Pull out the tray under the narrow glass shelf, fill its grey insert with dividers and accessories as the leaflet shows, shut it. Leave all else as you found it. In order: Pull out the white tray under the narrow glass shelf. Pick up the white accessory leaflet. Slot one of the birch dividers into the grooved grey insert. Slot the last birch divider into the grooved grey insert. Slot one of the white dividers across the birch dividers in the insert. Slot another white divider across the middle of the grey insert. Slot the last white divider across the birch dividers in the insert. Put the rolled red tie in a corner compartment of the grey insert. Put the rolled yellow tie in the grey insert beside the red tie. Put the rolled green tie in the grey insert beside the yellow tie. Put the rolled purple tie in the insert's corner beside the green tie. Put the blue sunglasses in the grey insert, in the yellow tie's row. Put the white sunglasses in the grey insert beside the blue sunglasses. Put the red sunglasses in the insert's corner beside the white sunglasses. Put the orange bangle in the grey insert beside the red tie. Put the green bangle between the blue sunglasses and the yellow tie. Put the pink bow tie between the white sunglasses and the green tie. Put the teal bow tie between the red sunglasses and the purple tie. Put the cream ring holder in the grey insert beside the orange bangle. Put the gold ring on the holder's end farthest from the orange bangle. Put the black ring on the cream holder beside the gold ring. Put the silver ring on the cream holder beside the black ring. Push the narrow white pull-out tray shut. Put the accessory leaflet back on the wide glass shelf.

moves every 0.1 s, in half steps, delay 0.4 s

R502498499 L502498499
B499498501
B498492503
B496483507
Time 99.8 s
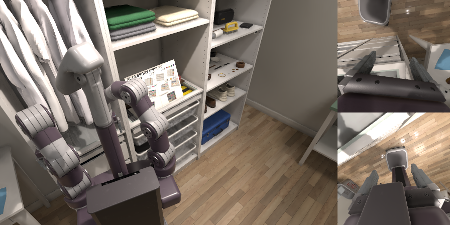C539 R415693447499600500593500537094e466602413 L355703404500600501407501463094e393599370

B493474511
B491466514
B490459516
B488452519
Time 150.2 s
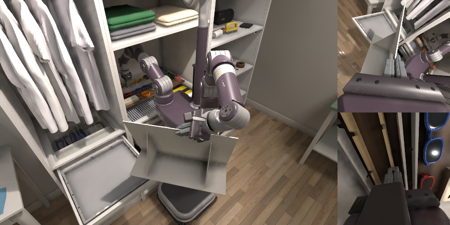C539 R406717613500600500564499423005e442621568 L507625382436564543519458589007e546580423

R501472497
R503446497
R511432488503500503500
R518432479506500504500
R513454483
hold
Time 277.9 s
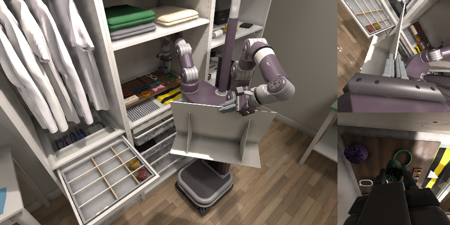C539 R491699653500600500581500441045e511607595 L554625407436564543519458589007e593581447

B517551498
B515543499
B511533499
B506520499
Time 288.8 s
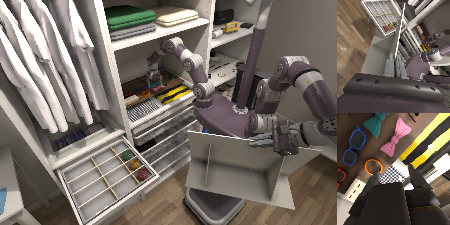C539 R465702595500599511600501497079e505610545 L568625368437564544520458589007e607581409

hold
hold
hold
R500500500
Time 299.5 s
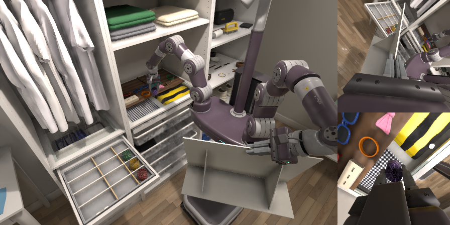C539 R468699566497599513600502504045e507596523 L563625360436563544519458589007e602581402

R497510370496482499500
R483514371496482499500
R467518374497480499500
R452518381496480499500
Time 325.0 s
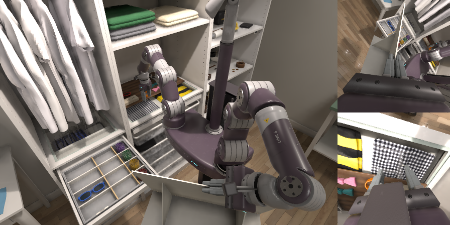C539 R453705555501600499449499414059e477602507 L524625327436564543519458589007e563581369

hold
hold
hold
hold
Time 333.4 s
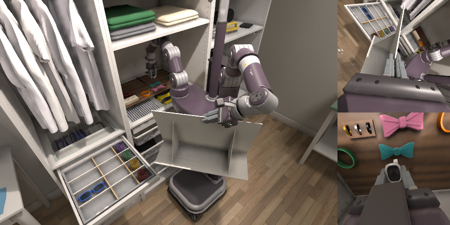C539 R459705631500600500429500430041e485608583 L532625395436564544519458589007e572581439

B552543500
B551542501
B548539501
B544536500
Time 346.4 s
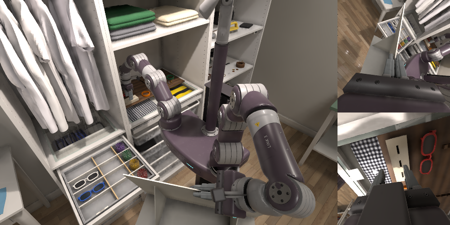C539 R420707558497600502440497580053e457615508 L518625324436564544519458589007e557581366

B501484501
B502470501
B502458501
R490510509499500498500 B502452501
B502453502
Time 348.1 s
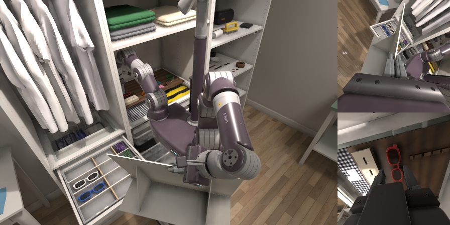C539 R400707577498600502439497579053e438615528 L500625345436564543518458589007e539581386

hold
hold
hold
R504528507497500497500
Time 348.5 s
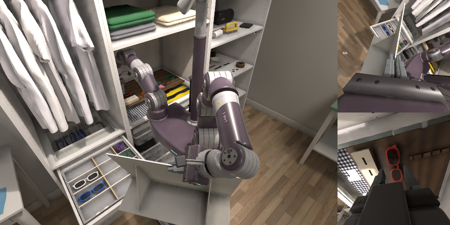C539 R401707577498600503439497579053e438615528 L501625344436563543518458589007e539581386

R506556513494500495500
R504560511
R501548504
R502526499
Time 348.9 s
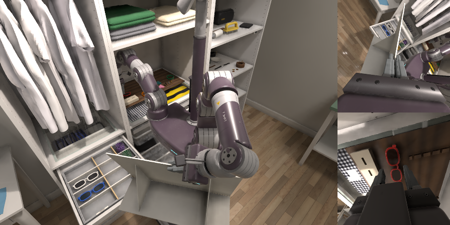C539 R401707577498600502439497579053e438617529 L500625344436564543518458589007e539581386

hold
hold
hold
R500498500500500500460
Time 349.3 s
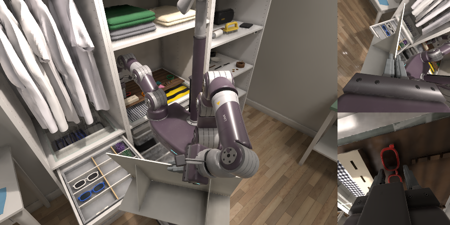C539 R401719579500600499439501579053e436625532 L500625345436564543518458589007e539581386

R500498500500500500460
R502498499500500500460
hold
hold
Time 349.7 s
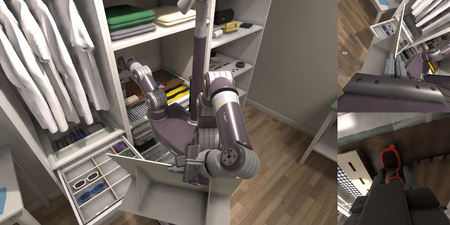C539 R401720579500600500439500579053e436625532 L500625344436564543518458589007e539581386

R501498497
hold
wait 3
R501498497
R503496497
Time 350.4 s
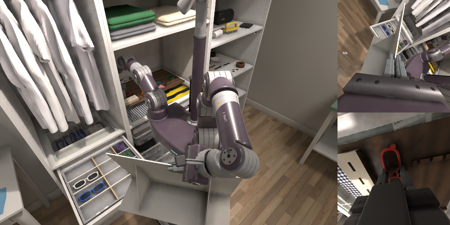C539 R401720579500600500439500579035e436625532 L500625344436564543518458589007e539581386

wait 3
R501476497
R503454495
R514432483
R523428472
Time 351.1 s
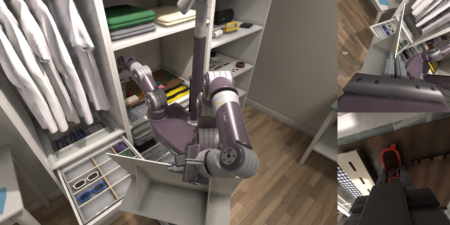C539 R402719579500600500439500579035e436625532 L500625344436564543518458589007e539581386

R518450477
hold
hold
R498500501
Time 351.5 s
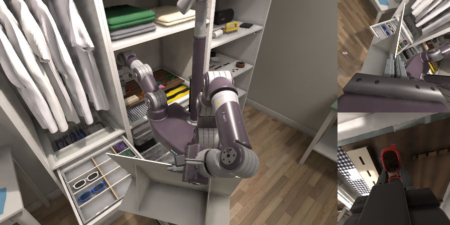C539 R404707576499600500439499579035e439614528 L500625344436564543518458589007e539581386

hold
hold
B500504500
B501516499
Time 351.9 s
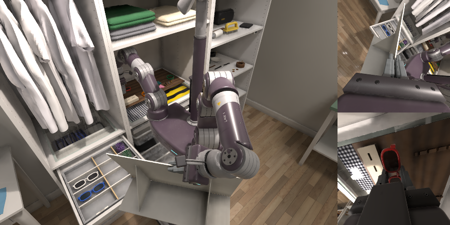C539 R404705575500600500439500579035e440613527 L500625345436564543518458589007e539581386

B502532498
B502544498
B502549498
B502547498
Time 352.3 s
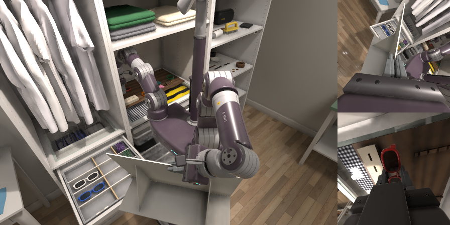C539 R406706574500600499439501579035e442613525 L501625344436564543518458589007e541581384

B502536499
B501520499
R489510512499500498500
hold
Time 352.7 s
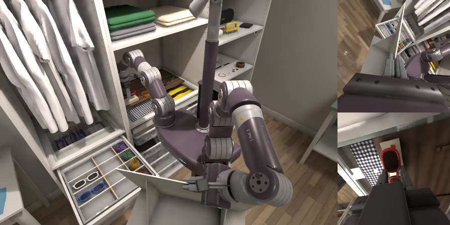C539 R418704559500600500440500580035e451612513 L513625327436563544519458589007e549581371

hold
R505494496
hold
hold
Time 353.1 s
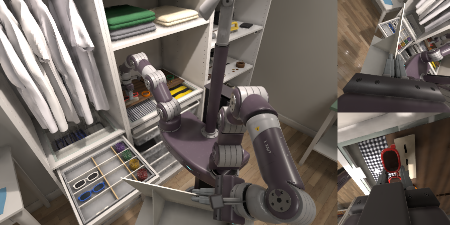C539 R422705554500600500440500580035e457613506 L516625322436564544519458589007e555581364

hold
hold
hold
R508498491
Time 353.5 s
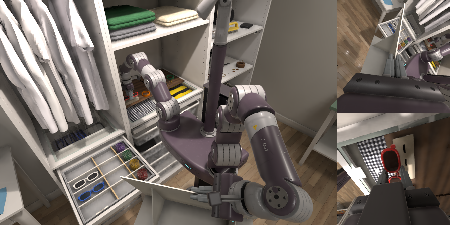C539 R422705554500600500440500580035e457613506 L516625322436563544519458589007e555581364

R537498454
R571498414
R587496393
R590496390497498499500
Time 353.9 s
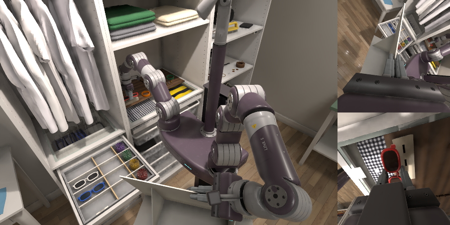C539 R422705554500600500440500580035e457613506 L515625323436564544519458589007e555581364

R588500391
R584502390
R576504385497498497500
R562504376
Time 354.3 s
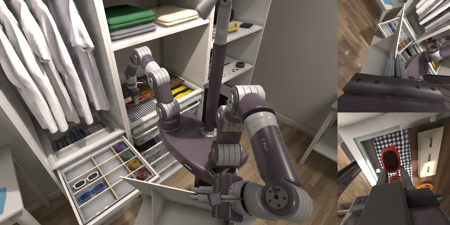C539 R439705533499600501439499580035e467598494 L516625322436563544519458589007e555581364

R537506370
R509510367497498499500
R471514375e472490454 Le499502498
R440516383
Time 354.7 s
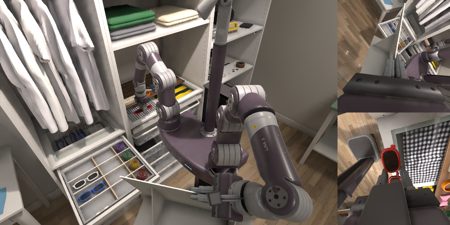C539 R453706512500600501439499579035e474592484 L516625323436564544519458589007e555581364

R419516394496498501500
R408516400
R403514404
R400514407
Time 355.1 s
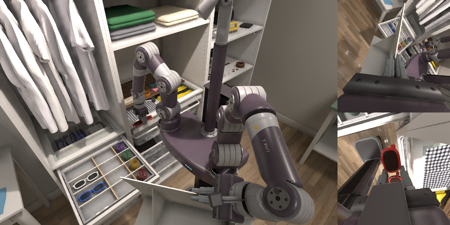C539 R451709485501600501438500579035e474588470 L516625322436563544519458589007e555581364

R397514410496498501500
R392514414
R390514416
R389512419
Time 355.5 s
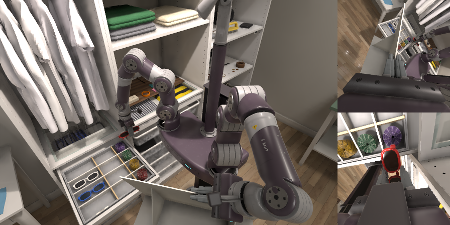C539 R432712464501600501438500578035e461591461 L516625322436564544519458589007e555581364

R389512419497498503500
R389512419
R389512419
R390514421499498503500
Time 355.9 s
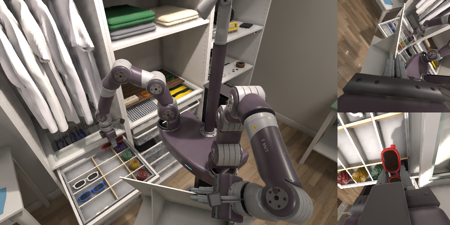C539 R409715446502600500437501578035e447599450 L516625322436564544519458589007e555581364

R398514426
R412516436
R442520458
R472524480
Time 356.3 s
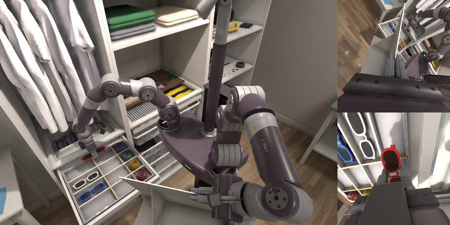C539 R385718429502600500436501577035e434611441 L516625322436564544519458589007e555581364

R492514494
hold
hold
hold
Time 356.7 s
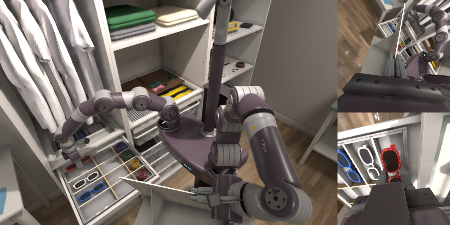C539 R369723417501600499436501577035e425629433 L515625322436564544519458589007e555581364

hold
hold
hold
R503498503
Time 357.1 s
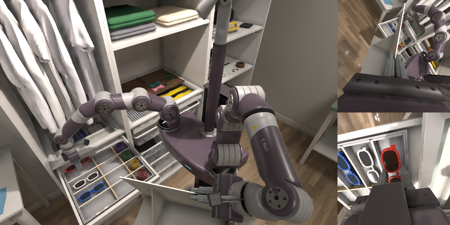C539 R368724417501600499436501577035e425629433 L516625322436564544519458589007e555581364

hold
hold
hold
R502520499
R503540497502500499500
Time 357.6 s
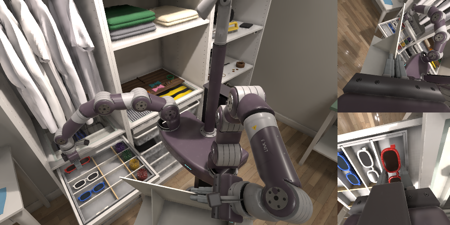C539 R368724417501600499436501577035e425629433 L516625322436564544519458589007e555581364

R501544497
R500538500500500500500
R502534499
R503532501
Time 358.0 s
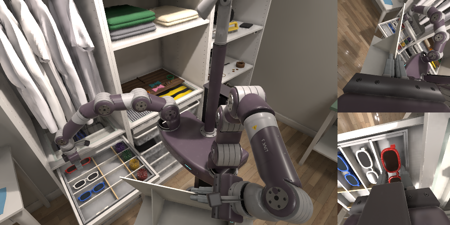C539 R369728417501600500436501577035e424633433 L516625322436564544519458589007e555581364

R503518501
hold
hold
hold
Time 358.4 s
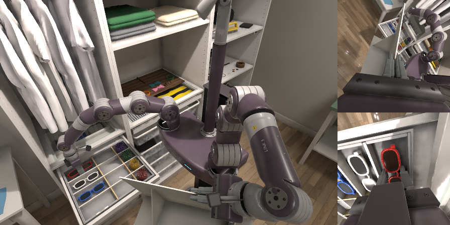C539 R368736417502600500436501577035e422639432 L516625322436564544519458589007e555581364

hold
R504504501499500498510
R504504501499500498508
hold
R503500501500500500500
hold
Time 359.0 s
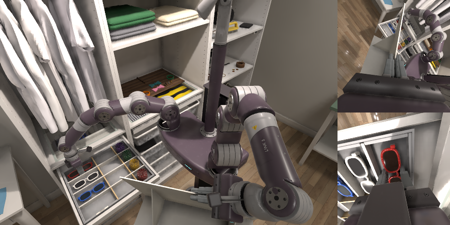C539 R368737417501600500436501577035e422639432 L516625322436563544519458589007e555581364

hold
R501458502
R505418503499500503500
R525404513497506505500
R556418528499514504500
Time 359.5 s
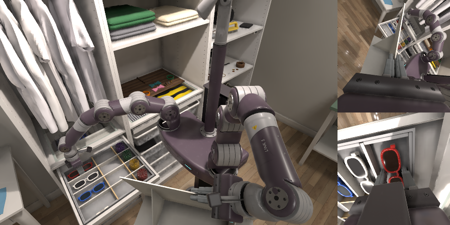C539 R368737417501600500436501577043e422640432 L516625322436564544519458589007e555581364

R586444545501522502500
R611468556502528499500
R624480562502530499500
R626484564501530497500
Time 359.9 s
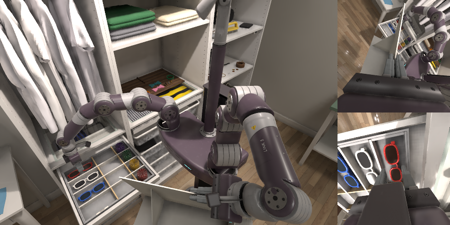C539 R370725417499600499437500578043e426627434 L515625322436564544519458589007e555581364

R627484566501530497500
R627482566501532497500
R624482571503536497500
R620484576503536497540
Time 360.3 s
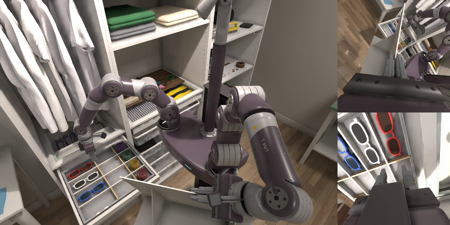C539 R392716428496600500453499588043e439607439 L516625322436564544519458589007e555581364

R610486586501534497540
R601486595501530497534
R582486610503528497500
R567486621503528497500
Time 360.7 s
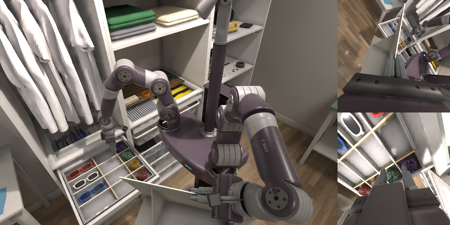C539 R418713442497600501475498597043e453595447 L516625322436564544519458589007e555581364

R563488622501522497500
R568488623504514499500
R567488621504508499500
R562488623
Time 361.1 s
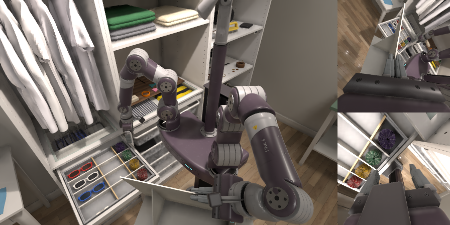C539 R439710462497600501498498600086e466589458 L516625322436563544519458589007e555581364

R536490629
R506494635
R482496638
R469496636
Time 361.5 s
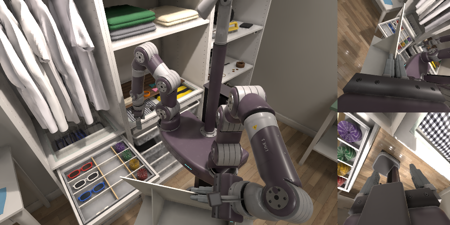C539 R452708488497600501510499600086e474587471 L516625322436564544519458589007e555581364

R460496633
R453498633
R453498631
R452496629
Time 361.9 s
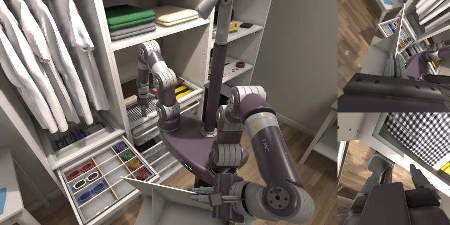C539 R455707516498600501510499599086e475590485 L516625322436563544519458589007e555581364

R450496630
R453498621
R470498575
R490498528
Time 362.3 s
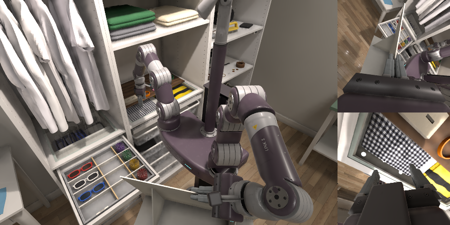C539 R444706548499600502510499599086e468603504 L516625323436564544519458589007e555581364

hold
hold
hold
hold
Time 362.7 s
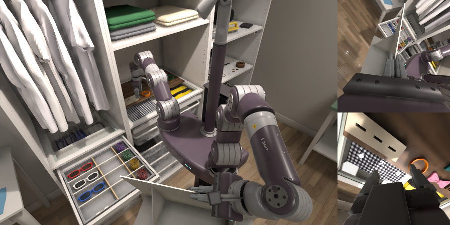C539 R437706568499600502510498599086e465614513 L516625323436564544519458589007e555581364

R497500499
hold
hold
hold
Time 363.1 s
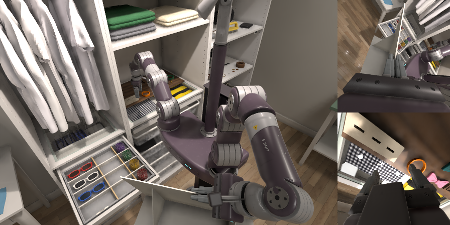C539 R437706568499600503510497599086e465614513 L516625322436563544519458589007e555581364

B496499500
B484494501
B470488502
B462485502
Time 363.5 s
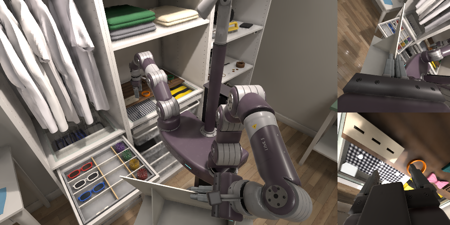C539 R436706568499600503510497599086e465614513 L516625323436564544519458589007e555581364

B463486502
B473489502
B488495501
hold
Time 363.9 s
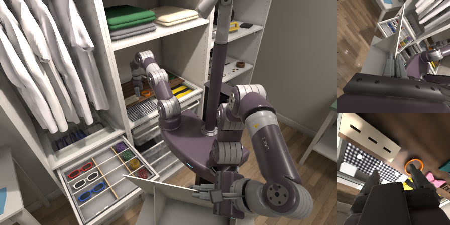C539 R439705572499600504510496599086e468614519 L518626326436563544519457588007e559581370

hold
hold
hold
hold
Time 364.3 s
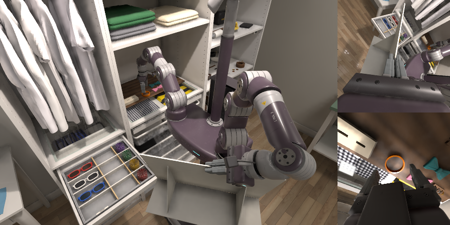C539 R446707585498600502509498600086e473614529 L527624341436564543519459589007e565582380

hold
R499498496
hold
hold
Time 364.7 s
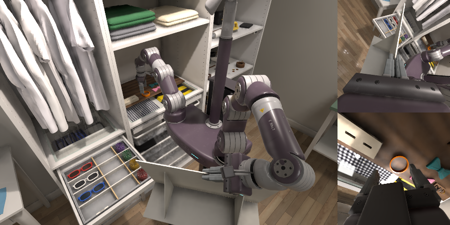C539 R444706583499600503509497600086e473614529 L525625338436563543518458589007e565581381

R506530511497500499500
R511560522495502497500
R510564518495502497500
R504550507
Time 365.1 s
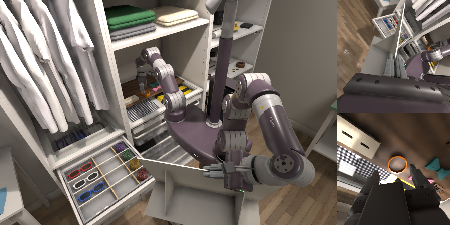C539 R445706584499600503509497600086e473614529 L526625339436564543519458589007e565581381

R501526497
hold
hold
hold
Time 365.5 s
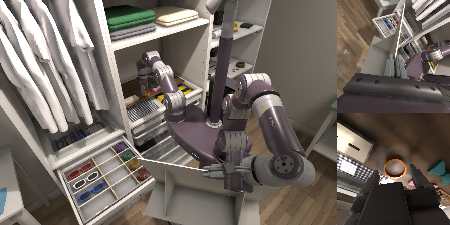C539 R446716587500600500510500599086e472623534 L526625339436564543519458589007e565581381

R500498500500500500460
R500500500500500500460
R500498500500500500460
R501498497500500500490
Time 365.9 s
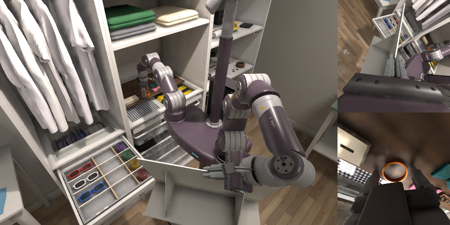C539 R446719587500600500510500599086e472625534 L526625339436563543519458589007e565581381

R501498497500500500490
R501498497500500500490
hold
hold
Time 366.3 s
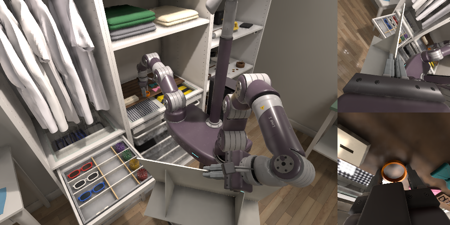C539 R446719587500600500510500599067e472625534 L526625339436564543519458589007e565581381

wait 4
R501498497
hold
hold
R503476497
R504452494
R510432480
R517428467
R513450475
hold
hold
